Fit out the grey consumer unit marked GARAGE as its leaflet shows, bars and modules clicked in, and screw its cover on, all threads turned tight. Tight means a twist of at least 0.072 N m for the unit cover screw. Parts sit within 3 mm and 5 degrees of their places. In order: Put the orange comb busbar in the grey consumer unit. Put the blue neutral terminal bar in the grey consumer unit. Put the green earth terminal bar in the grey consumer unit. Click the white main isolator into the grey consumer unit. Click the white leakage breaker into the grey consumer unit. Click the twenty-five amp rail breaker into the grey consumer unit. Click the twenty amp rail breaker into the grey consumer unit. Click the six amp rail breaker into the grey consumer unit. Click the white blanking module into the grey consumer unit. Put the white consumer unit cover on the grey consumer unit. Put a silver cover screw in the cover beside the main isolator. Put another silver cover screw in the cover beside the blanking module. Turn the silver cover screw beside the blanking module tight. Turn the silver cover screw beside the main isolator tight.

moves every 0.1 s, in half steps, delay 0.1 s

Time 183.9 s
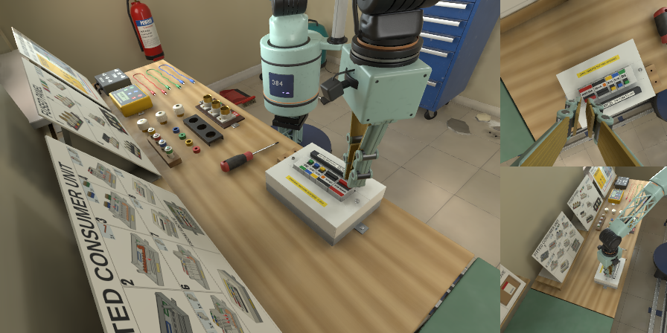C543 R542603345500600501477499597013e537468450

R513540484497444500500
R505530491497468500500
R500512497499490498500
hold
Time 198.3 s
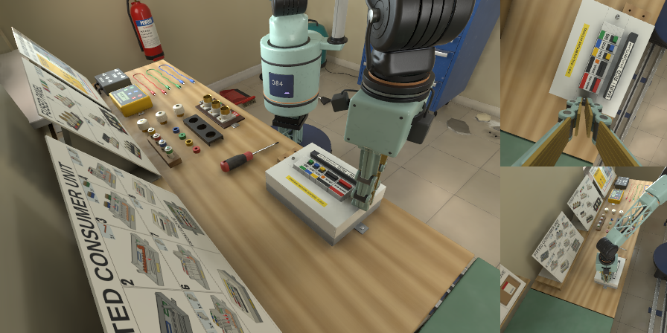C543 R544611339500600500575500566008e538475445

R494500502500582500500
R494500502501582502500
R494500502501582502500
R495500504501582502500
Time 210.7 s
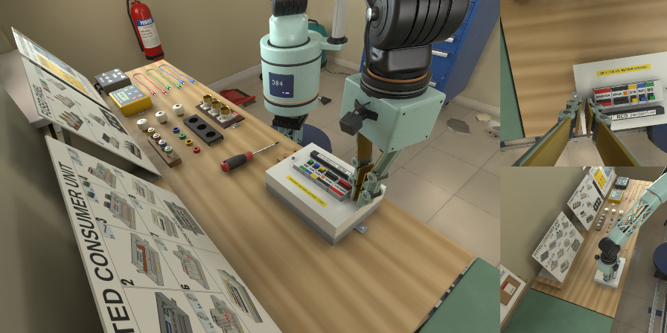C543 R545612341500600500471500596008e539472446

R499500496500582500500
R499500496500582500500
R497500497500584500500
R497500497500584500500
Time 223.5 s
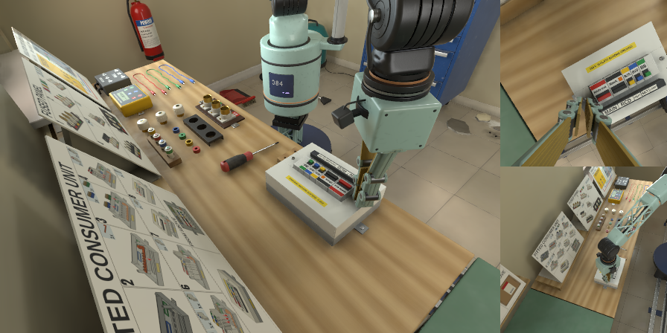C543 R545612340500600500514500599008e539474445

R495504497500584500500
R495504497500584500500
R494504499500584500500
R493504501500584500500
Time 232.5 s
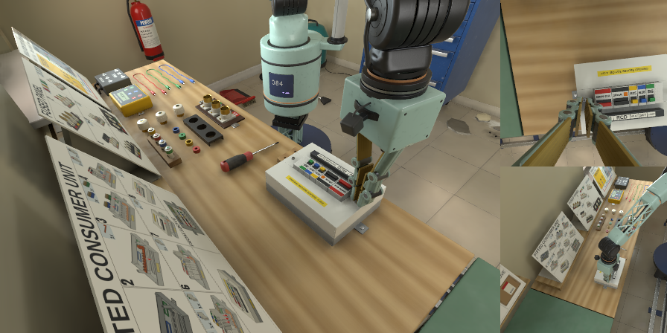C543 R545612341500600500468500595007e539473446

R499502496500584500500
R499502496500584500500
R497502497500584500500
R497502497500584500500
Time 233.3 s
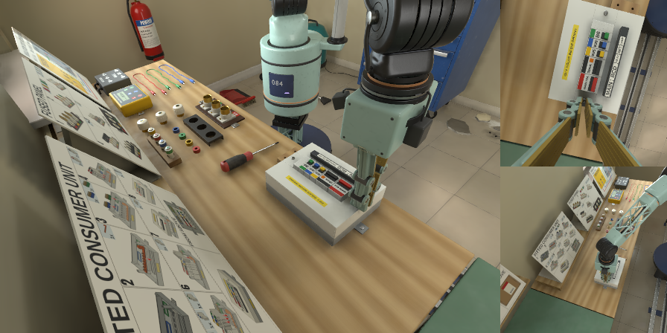C543 R544612339500600500583500556007e538475445

R494500499500584500500
R496500501500582500500
R496500501500582500500
R496500501501582502500
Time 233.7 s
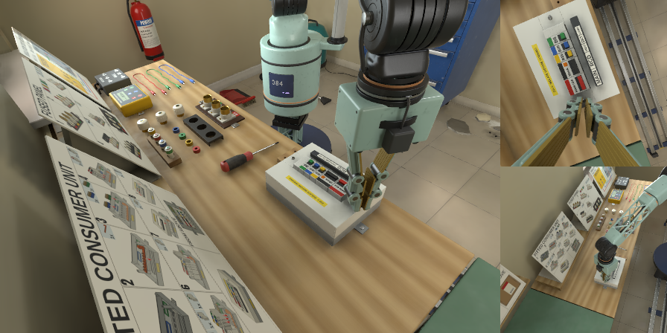C543 R543612339500600500600500498007e537475445

R494500502501582502500
R495500504500582500500
R495500504500584500500
R495500504500582500510
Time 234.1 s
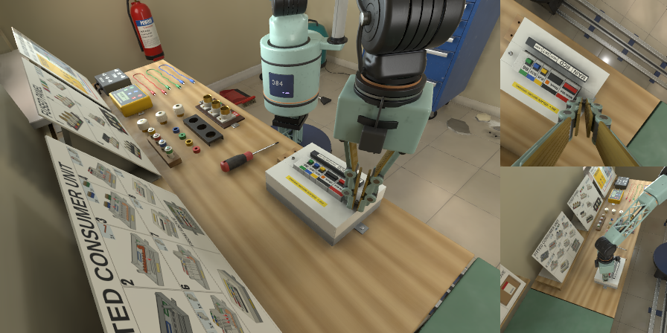C543 R542612339500600500585500448007e537475445

R498500501501534502505
R502500499501468502500
R505498496500428500500
R506500495500416500500
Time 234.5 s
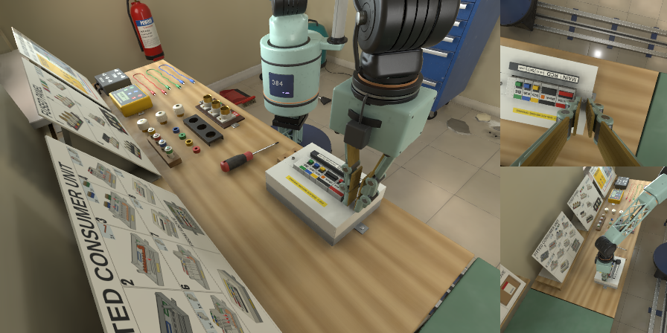C543 R541612339500600500576500435013e537475445

R507500497500416500500
R506500498500418500500
R504500499498418501500
R506500501500420500500
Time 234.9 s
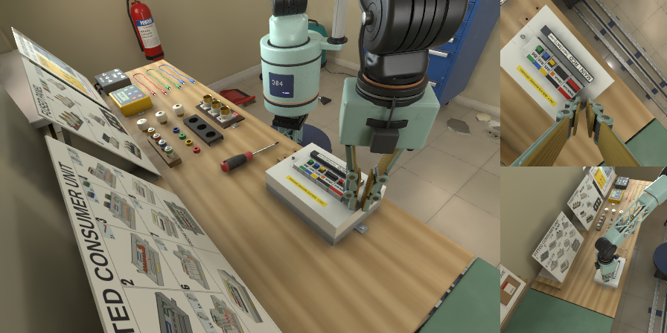C543 R542612339500600500600500492013e537475444

R508500501500418500500
R506500501500418500500
R505500503500418500500
R504500505500420500500
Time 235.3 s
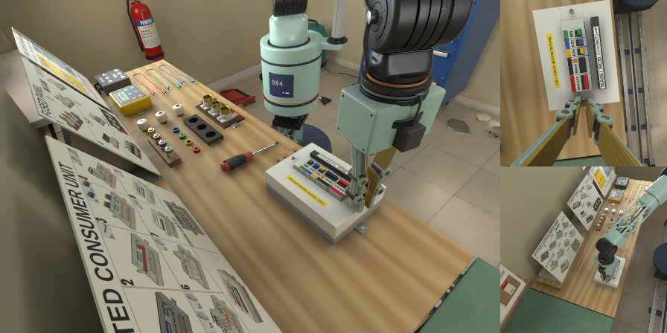C543 R544612339500600500590500544013e538475445

R504500505500418500500
R504500505500418500500
R502502506500418500500
R502500506500420500500
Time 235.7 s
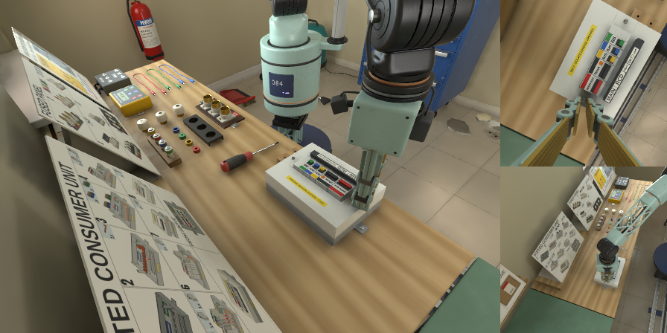C543 R545612340500600500548500588013e539474445

R502500506500420500500
R499500506500418500500
R498500507500418500500
R498500507500418500500
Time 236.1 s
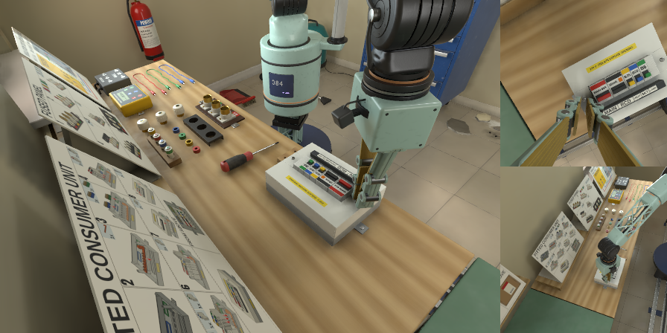C543 R545612341500600500482500598013e539473446

R499500506500434500487
R498500504500466500500
hold
hold
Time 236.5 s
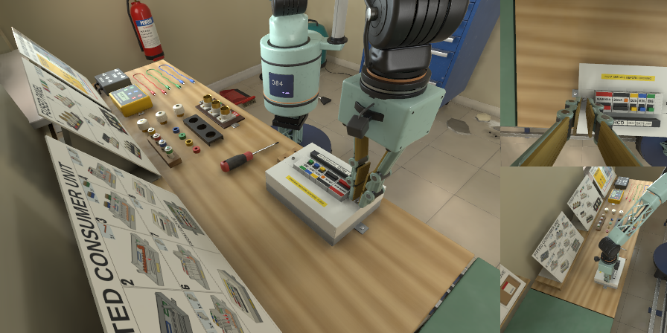C543 R545612342500600500447500585013e539472447

hold
hold
hold
hold
R500500497500534500500
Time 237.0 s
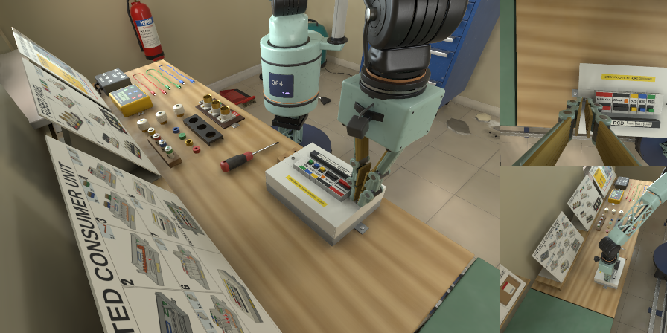C543 R545612342500600500447500585007e539472447

R501500494500568500500
R501500494500584500500
R499500496500584500500
R499500496499584498500
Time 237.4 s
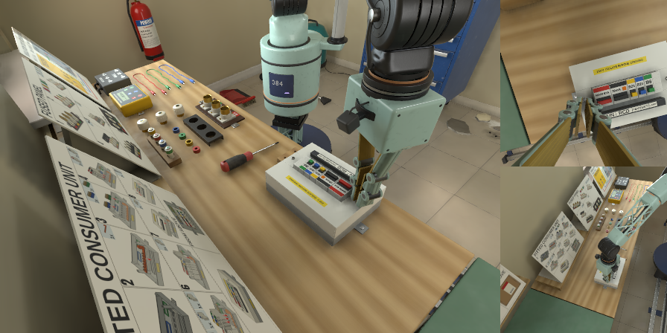C543 R545612341500600500490500600007e539473446

R499500496500584500500
R497500497500584500500
R497500497500584500500
R496500498500584500500
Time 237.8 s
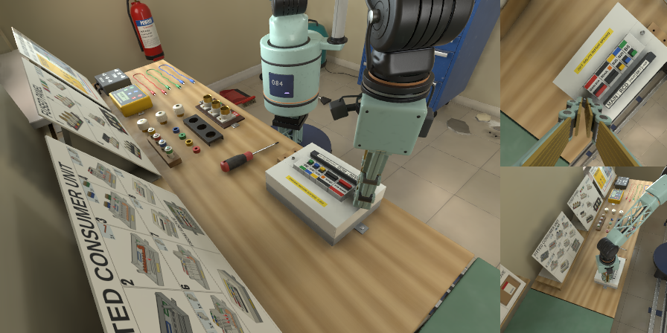C543 R545612340500600500542500591007e539474445

R496500498500584500500
R496500498500584500500
R496500498500586500500
R494500499500584500500
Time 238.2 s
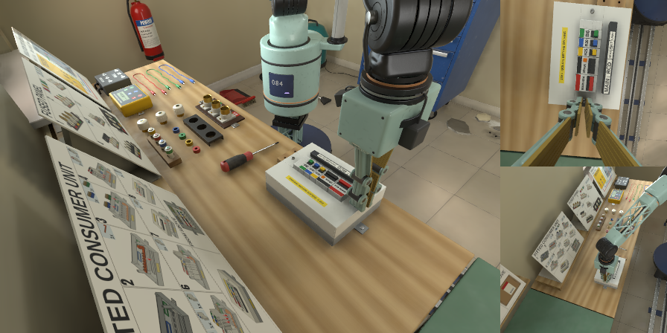C543 R543612339500600500590500543007e538475445

R494500499500584500500
R496500501500584500500
R496500501500584500500
R496500501500582500500
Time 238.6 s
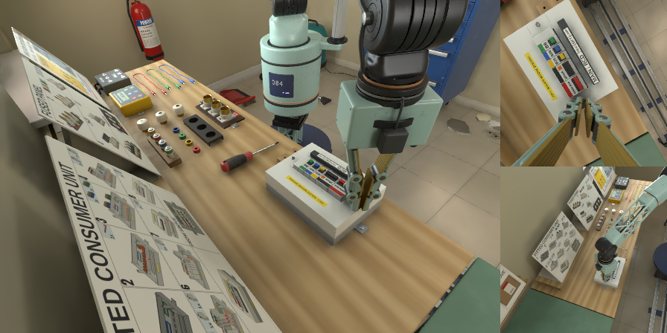C543 R542612339500600500598500482007e537475444

R494500502500582500500
R495500504500582500500
R497500505501582502500
R498500504501558502500
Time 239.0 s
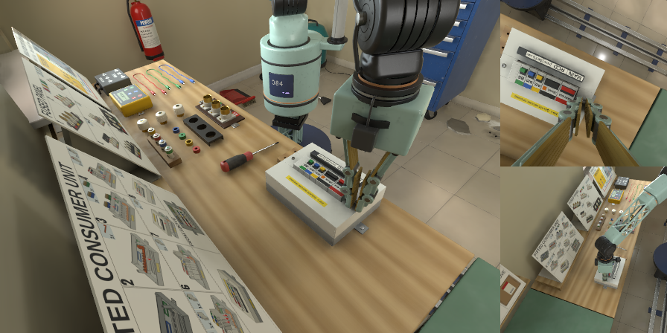C543 R541612339501600500571499429008e536474445

R498500501501526502500
hold
R500500500500500500500
R500500500500500500510
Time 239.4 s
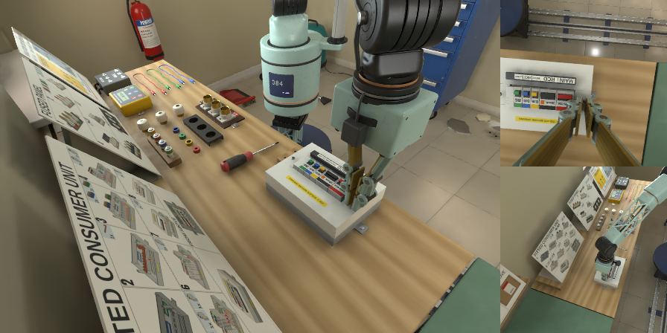C543 R541612340500600500556500417007e537474445

R500500500500500500506
hold
hold
hold
hold
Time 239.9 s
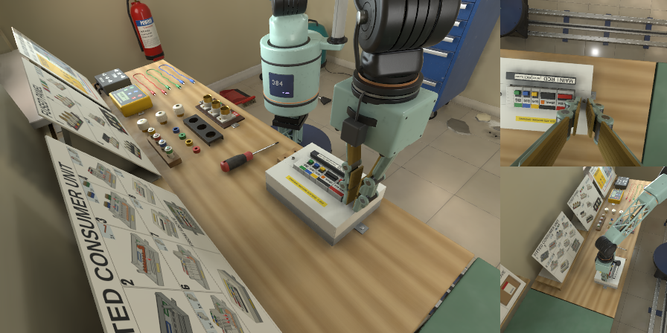C543 R541612340500600500556500417013e537474445

R502502499500464500500
R502500496500430500500
R505500493500416500500
R507500497500416500500
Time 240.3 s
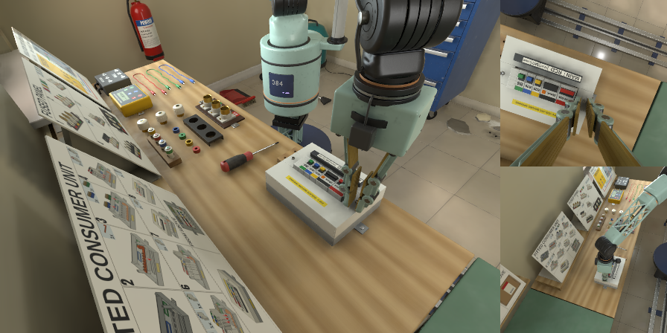C543 R541612339500600500584500446013e537475445

R507500499500416500500
R504500499500432500487
R502500499500466500500
hold
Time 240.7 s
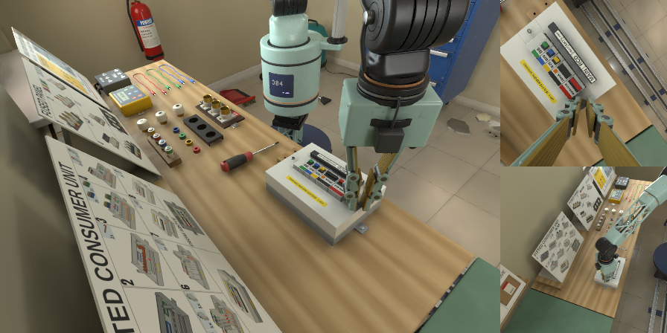C543 R542612339500600500600500490008e538475444

R500500500499500498500
hold
hold
hold
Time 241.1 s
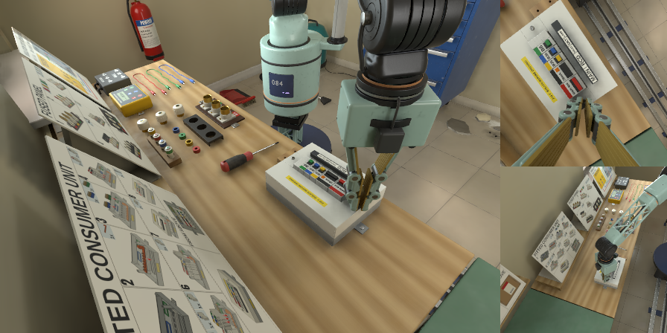C543 R542612339500600500600500490007e537475445

hold
R498500501500536500500
R496500501500570500500
R494500502500582500500
R495500504500584500500
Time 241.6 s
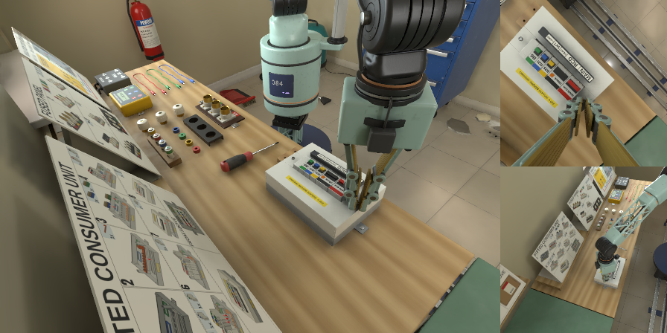C543 R542612339500600500591500459007e537475445

R497500505500584500500
R497500505501568502500
R498500501501536502500
hold
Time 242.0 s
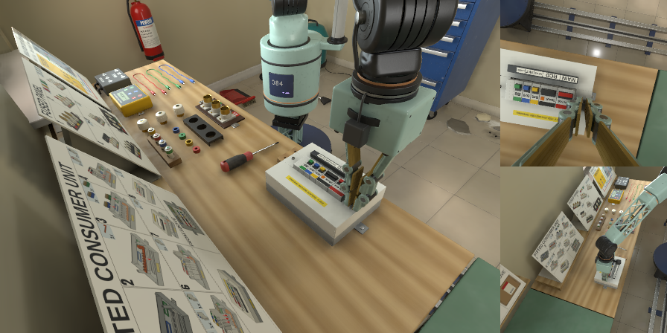C543 R541612340500600499560499420007e537474445

hold
R497500500499500498510
R497500500500500500506
R499500498500500500500
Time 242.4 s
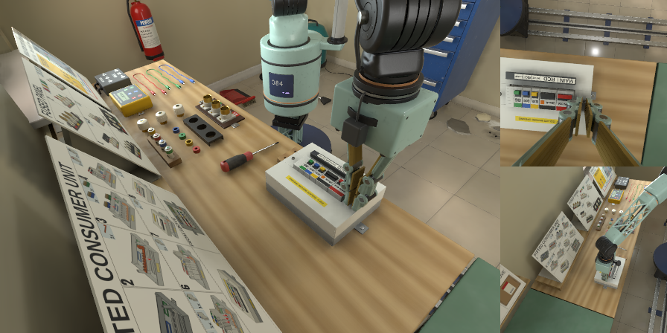C543 R541612340500600500556500417007e537474445

R500500500
hold
hold
hold
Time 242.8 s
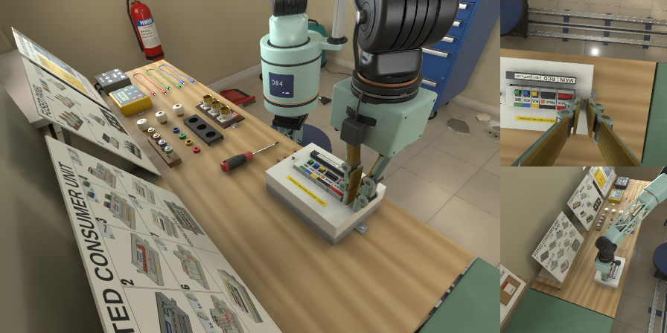C543 R541612339500600500556500417013e537474445

hold
R501478502500500500508
R501452504500500500517
R503434510494500499500
R504436517489500499527
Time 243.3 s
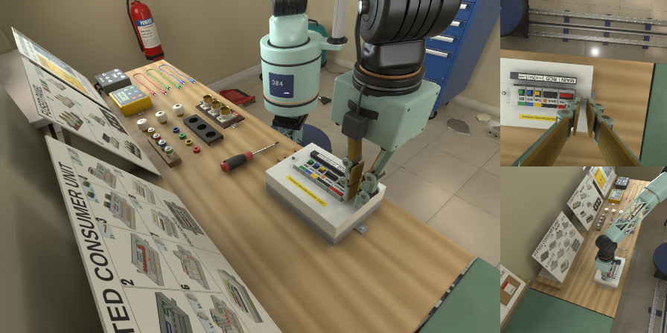C543 R541605340500600499556499417016e537469449

R507438531482498499500
R510436541476498499514
R512436547474498500500
R511438545474498500511
